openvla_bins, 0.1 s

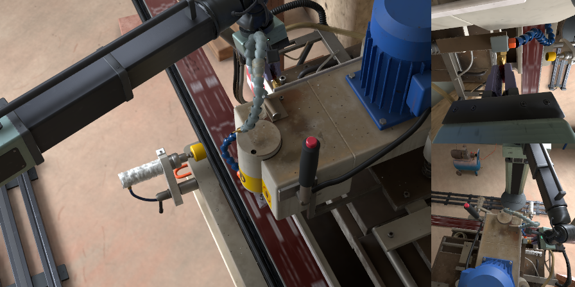R 112 -153 1487, 28 73 62, -88 46 -14, 10. Base. Camera 2308, -8 -55 -83

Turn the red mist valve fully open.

129 128 128 131 136 135 0 128 128 128
